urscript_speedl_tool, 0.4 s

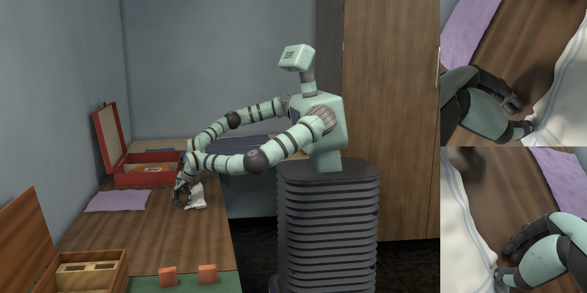R -173 606 1740, 19 98 9, -87 21 -45, 18, tips 13 24 104, 18 54 105, 3 54 105. L -168 607 1563, 18 98 -7, 92 -20 -34, 18, tips 13 -24 104, 17 -54 105, 4 -54 105. Base. Camera 625, -1 23 97, 100 3 0

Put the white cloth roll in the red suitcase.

speedl(in_tool([-0.013, 0.017, -0.053, -0.24, 0.00, 0.00]), a=5) # right
rq_move(199) # right
set_thumb([0.000, 0.000, 0.000]) # right
set_index([0.000, 0.000, 0.000]) # right
set_middle([0.000, 0.000, 0.000]) # right
speedl(in_tool([-0.013, -0.017, -0.052, 0.23, 0.00, 0.00]), a=5) # left
rq_move(198) # left
set_thumb([0.000, 0.000, 0.000]) # left
set_index([0.000, 0.000, 0.000]) # left
set_middle([0.000, 0.000, 0.000]) # left
set_base([0.000, 0.000, 0.000])
